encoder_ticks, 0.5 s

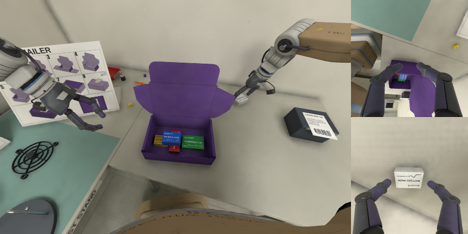R joints 109 40 -125 63 -59 20 11, 543 -419 839, 23 7 -97, -29 96 0, 81, tips 0 -49 146, 0 49 146. L joints 128 43 -120 108 -52 32 -17, 399 197 942, 0 -42 -91, 100 0 0, 30, tips 0 24 146, 0 -23 147. Torso joints 409. Base. Head -9 50. Camera 108 -12 1273, 63 -9 -77, -15 -99 0
3292,2498,628,2763,1375,2277,2177,81,0,-49,146,0,49,146,3507,2537,684,3280,1459,2412,1857,30,0,24,146,0,-23,147,409,0,0,2048,1950,2622

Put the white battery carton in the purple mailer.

3256,2492,632,2746,1404,2266,2176,79,0,-46,146,0,46,146,3507,2538,684,3280,1459,2412,1858,30,0,24,146,0,-23,147,409,0,0,2048,1952,2622
